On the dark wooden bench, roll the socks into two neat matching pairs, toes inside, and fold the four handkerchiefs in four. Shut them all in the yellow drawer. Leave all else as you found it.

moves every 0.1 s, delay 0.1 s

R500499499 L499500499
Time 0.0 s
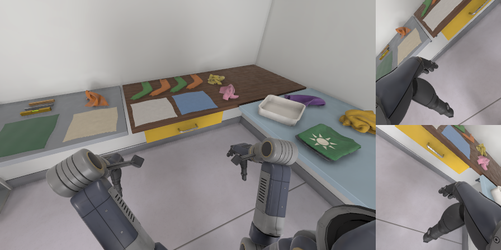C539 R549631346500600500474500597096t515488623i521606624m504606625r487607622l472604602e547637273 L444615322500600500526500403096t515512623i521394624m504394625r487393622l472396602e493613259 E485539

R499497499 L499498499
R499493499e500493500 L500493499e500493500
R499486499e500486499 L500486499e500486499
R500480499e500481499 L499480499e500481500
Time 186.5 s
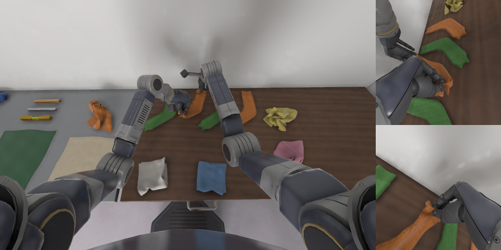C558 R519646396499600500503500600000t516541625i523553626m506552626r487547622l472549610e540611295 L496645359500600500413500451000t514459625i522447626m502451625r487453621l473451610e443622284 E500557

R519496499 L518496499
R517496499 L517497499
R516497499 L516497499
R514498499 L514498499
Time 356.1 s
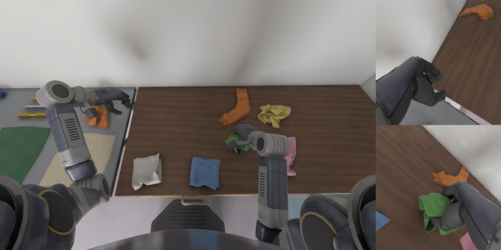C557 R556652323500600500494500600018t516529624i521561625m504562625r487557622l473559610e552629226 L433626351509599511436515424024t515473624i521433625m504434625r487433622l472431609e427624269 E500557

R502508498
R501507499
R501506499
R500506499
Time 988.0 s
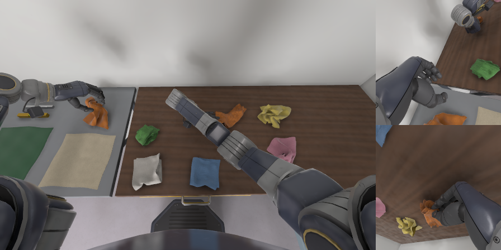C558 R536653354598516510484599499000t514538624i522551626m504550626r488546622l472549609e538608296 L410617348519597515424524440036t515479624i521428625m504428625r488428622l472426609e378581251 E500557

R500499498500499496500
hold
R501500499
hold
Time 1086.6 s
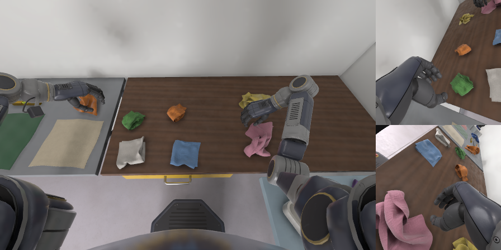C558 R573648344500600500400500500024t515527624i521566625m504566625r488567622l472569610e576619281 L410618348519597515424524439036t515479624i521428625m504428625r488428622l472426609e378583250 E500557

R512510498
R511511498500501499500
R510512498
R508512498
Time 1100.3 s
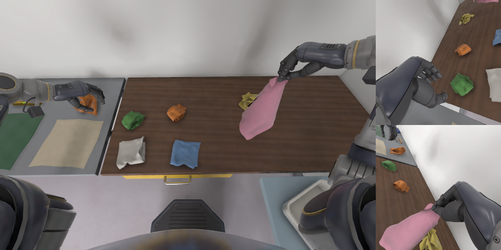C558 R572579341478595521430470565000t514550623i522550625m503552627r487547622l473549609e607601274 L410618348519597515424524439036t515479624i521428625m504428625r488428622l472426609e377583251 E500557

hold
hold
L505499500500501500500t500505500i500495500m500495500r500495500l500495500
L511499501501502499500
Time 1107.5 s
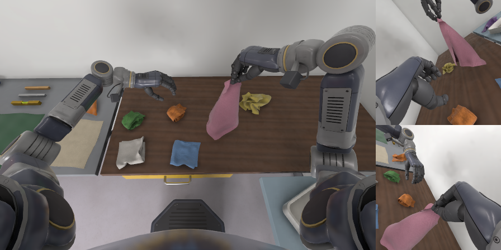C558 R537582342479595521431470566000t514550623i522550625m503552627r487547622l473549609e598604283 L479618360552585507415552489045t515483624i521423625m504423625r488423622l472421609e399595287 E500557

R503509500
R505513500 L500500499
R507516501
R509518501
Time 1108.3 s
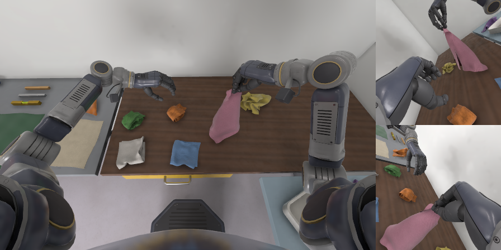C558 R542595344479596520431470566000t514550623i522550625m503552627r487547622l473549609e594613274 L478618360552585507415552488045t515483624i521423625m504423625r488423622l472421609e399595287 E500557

R511512502 L503500498500497502500
R513511502 L503500498500497501500
R514511501499500499500 L504500498500498501500
R514510502 L506501498500498502500
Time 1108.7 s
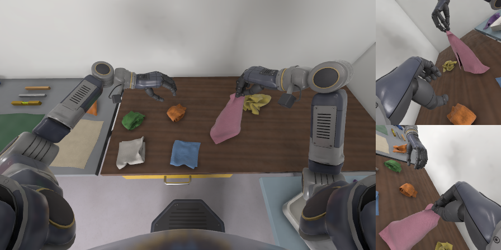C558 R548600345479596519431472566000t514550623i522550625m503552627r487547622l473549609e594615270 L480618360549587509415550485045t515483624i521423625m504423625r488423622l472421609e398595286 E500557

R514510502 L507501498500498502500
R515510502 L507501498500497501500
R515510502500501499500 L507501498499497501500
R515509502 L507500498500498501500
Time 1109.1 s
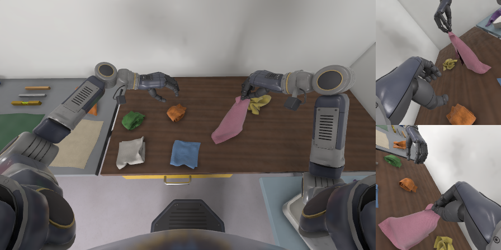C558 R554605346480596519430473566000t514550623i522550625m503552627r487547622l473549609e594616267 L483619360547588510414548481045t515483624i521423625m504423625r488423622l472421609e398595286 E500557

R515509502499500499500 L507501498500498502500
R515509502 L507501498500498502500
R514509502 L508501498500498501500
R514509502500500499500 L507501498500497501500e499496503
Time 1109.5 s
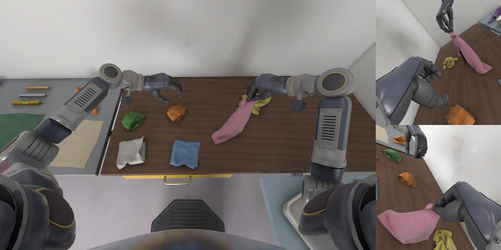C558 R561610347481597518430474567000t514550623i522550625m503552627r487547622l473549609e594617265 L486620360544589511414546479045t515483624i521423625m504423625r488423622l472421609e398594287 E500557

R513509502 L507501498500497501500
R512509502499500499500 L506500498500498502500
R511509501 L506500498500498502500
R512509501 L506501498500497501500
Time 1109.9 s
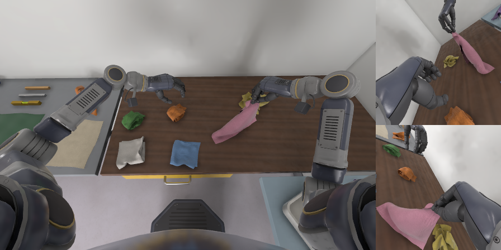C558 R566614349482597517430476567000t514550623i522550625m503552627r487547622l473549609e594617264 L489620359542590512413543475045t515483624i521423625m504423625r488423622l472421609e397592288 E500557

R511510501 L506501498499497501500
R510509501500500499500 L505500498499497501500
R510508501499500499500 L506500498500497501500
R510508501 L506501498500497502500
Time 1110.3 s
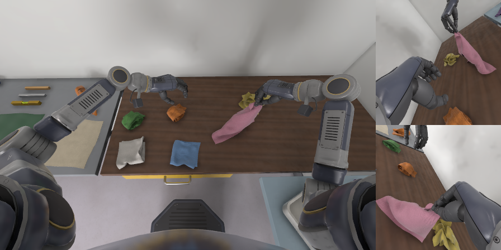C558 R571618350483597516430476567000t514550623i522550625m503552627r487547622l473549609e594617263 L491621359540591513414542471045t515483624i521423625m504423625r488423622l472421609e397591289 E500557

R509508501 L505500498500497502500
R508508501500500499500e503498498 L505500498500497501500
R508507501 L505501498499498501500
R508507501 L506500498499498501500
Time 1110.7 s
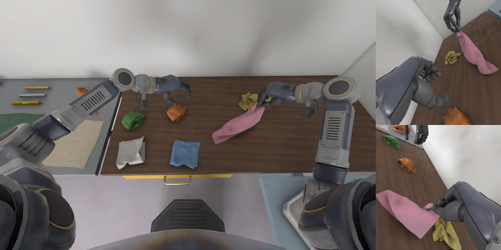C558 R575622350483597515429477567000t514550623i522550625m503552627r487547622l473549609e595617262 L494621359537592514414539467045t515483624i521423625m504423625r488423622l472421609e397589290 E500557

R508507501500501499500 L505500499500498501500
R507506500 L505500499500498501500
R507506500 L504500499500498501500
R506505500499500500500 L504500498500498500500e500493504
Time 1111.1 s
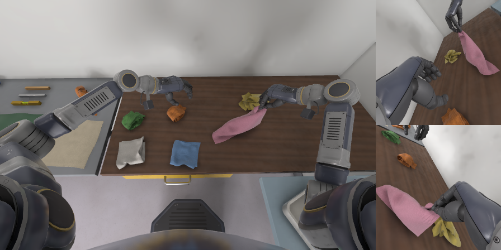C558 R579625351484598515430478568000t514550623i522550625m503552627r487547622l473549609e595617262 L496622359535593515415538464045t515483624i521423625m504423625r488423622l472421609e398587292 E500557

R505505500 L504500498500498501500e500493504
R505505500500500499500 L504500498500498501500e501495504
R506505500 L504500498
R505505500 L504500499500498501500
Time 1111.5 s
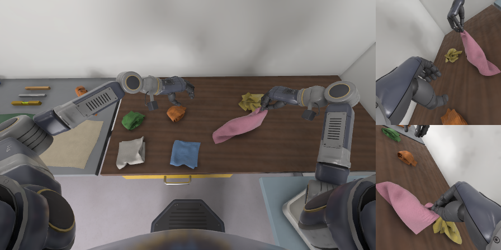C558 R582628352485598514429479568000t514550623i522550625m503552627r487547622l473549609e595617262 L498622358533593516415537461045t515483624i521423625m504423625r488423622l472421609e398585293 E500557

R505504500 L503500499
R504504500 L503500499500499500500
R504504500 L503500498499498500500
R504504500499500499500 L503500498
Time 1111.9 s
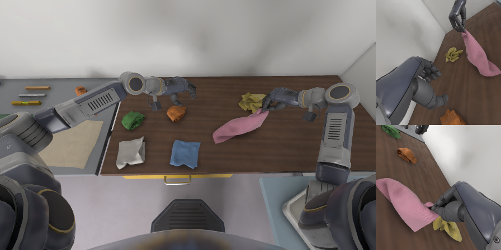C558 R584630352485598515430479568000t514550623i522550625m503552627r487547622l473549609e595617262 L499622358532593516416536459045t515483624i521423625m504423625r488423622l472421609e398583295 E500557

R504503500 L503500499500499501500
R503503500 L503500499500499501500
R503503500 L502500498
R502502499 L501499498500499500500
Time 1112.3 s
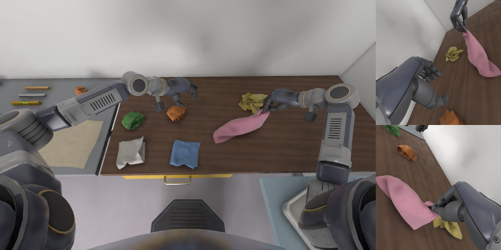C558 R586632353486598513429480568000t514550623i522550625m503552627r487547622l473549609e596617262 L501623358531594516416534457045t515483624i521423625m504423625r488423622l472421609e399582296 E500557

L500499499
hold
hold
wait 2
R498499499
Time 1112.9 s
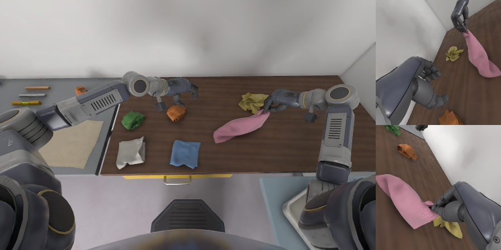C558 R586633353486598514429480568000t514550623i522550625m503552627r487547622l473549609e596617262 L501623358531594516417534457045t515483624i521423625m504423625r488423622l472421609e399581296 E500557

hold
hold
hold
R497495499 L498499499
R495492498 L495498499
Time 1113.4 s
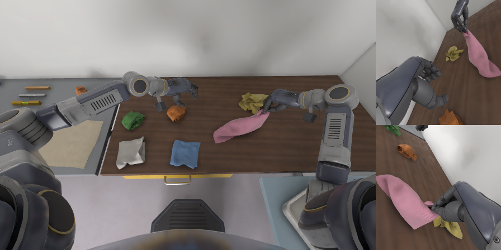C558 R586633353486598514429480568000t514550623i522550625m503552627r487547622l473549609e596617262 L501623358531594516417534457045t515483624i521423625m504423625r488423622l472421609e399581296 E500557

R494490498501500501500 L494498498501501499500
R494490498 L494498498
R494490498 L494498498
R494489498 L494498499500501499500
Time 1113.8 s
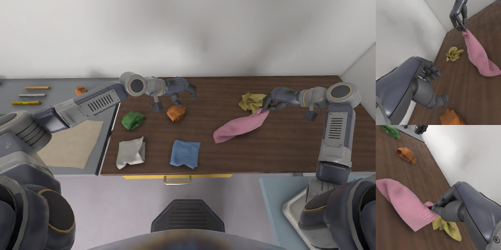C558 R583629352485598514429479568000t514550623i522550625m503552627r487547622l473549609e596616262 L499622358532593516417536458045t515483624i521423625m504423625r488423622l472421609e397583294 E500557

R493488498501500501500 L494498499
R492488498 L493498499500501499500
R491488498 L492497499501501499500
R491486499501500501500 L491497499501501499500
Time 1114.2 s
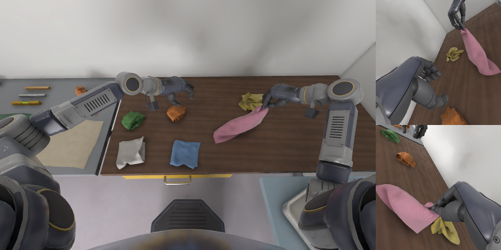C558 R580624352484598515430478568000t514550623i522550625m503552627r487547622l473549609e596616263 L496621358533593516417537459045t515483624i521423625m504423625r488423622l472421609e396585291 E500557

R491485499 L491497498
R490484498501500501500 L491497498500501499500e496501495
R488484498501500501500 L490497499501502499500
R487483498501500501500e504496503 L490497499501502499500
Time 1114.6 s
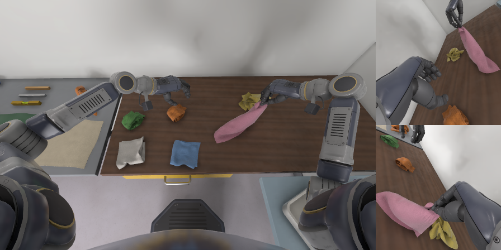C558 R576617352483597516430476567000t514550623i522550625m503552627r487547622l473549609e596615265 L492620358535592516416538461045t515483624i521423625m504423625r488423622l472421609e394586289 E500557

R486482498501500501500 L489497499501501498500
R486482498502500501500 L488497499501501498500
R485482498502500502500 L488497499500502499500
R485481499 L488497498500502499500
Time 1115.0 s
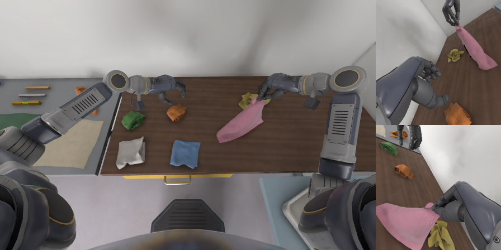C558 R570610351481596518430474567000t514550623i522550625m503552627r487547622l473549609e597614267 L487619358537591517417541463045t515483624i521423625m504423625r488423622l472421609e393589285 E500557

R484481499501499501500 L488497499501502498500
R483481498502499501500 L487497499
R482480499 L487497498500501499500e497501494
R481480500501500501500 L487497498501501499500e497500495
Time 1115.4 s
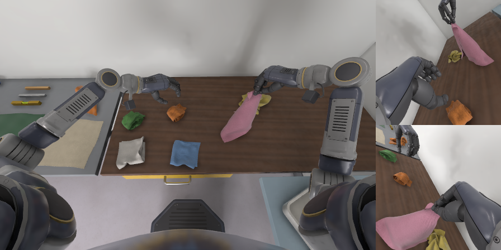C558 R563602351479596520430471566000t514550623i522550625m503552627r487547622l473549609e598611271 L482618358539590517416543466045t515483624i521423625m504423625r488423622l472421609e392591282 E500557

R481480501 L486497499
R481479503 L487497499
R480478506 L487497499
R479479508 L487497499
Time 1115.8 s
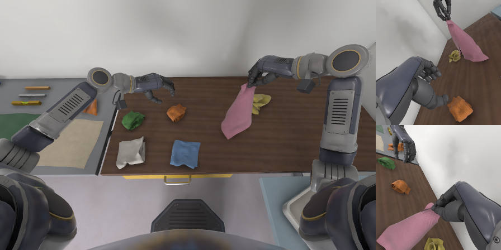C558 R555593353479596520430471565000t514550623i522550625m503552627r487547622l473549609e599606278 L476617358540590517417544467045t515483624i521423625m504423625r488423622l472421609e390591279 E500557

R479480509 L487497499
R480481509e501483520 L488497499
R481484510e500484518 L489497499
R482487511 L490498499
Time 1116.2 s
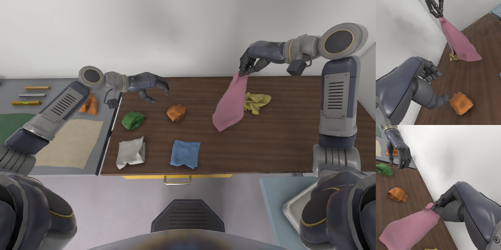C558 R545584357479596520430471565000t514550623i522550625m503552627r487547622l473549609e599599287 L471616357540590517417544467045t515483624i521423625m504423625r488423622l472421609e389591277 E500557

R483490511 L490498499
R483492510 L491499498
R484495509 L493499499e498497499
R486498509 L494499499
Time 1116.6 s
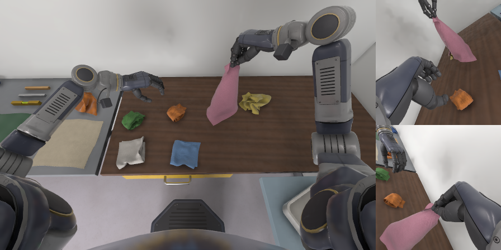C558 R538580362479596520430471565000t514550623i522550625m503552627r487547622l473549609e596595293 L467615357540590517417544467045t515483624i521423625m504423625r488423622l472421609e388591275 E500557

R488500509 L494499499
R488501510 L495500499
R489502510 L495500499
R490503509 L496499499
